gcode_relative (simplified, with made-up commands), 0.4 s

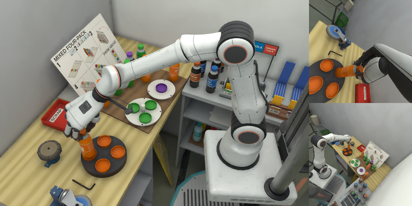R 679 -4 195, 24 -20 -95, 71 70 3, 21, tips 21 46 176, 34 88 178, 8 89 177, -15 61 79, -31 59 72. Camera 360 670 1125, 4 -67 -74, -100 -6 0

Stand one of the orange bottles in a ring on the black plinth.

G91 G1 X0.2 Y0.3 Z-7.0 A0.1 B0.0 C-0.1 S22.3
M100 (thumb) -0.9 -25.3 8.0
M100 (index) 2.0 13.9 4.0
M100 (middle) 0.3 13.2 5.2
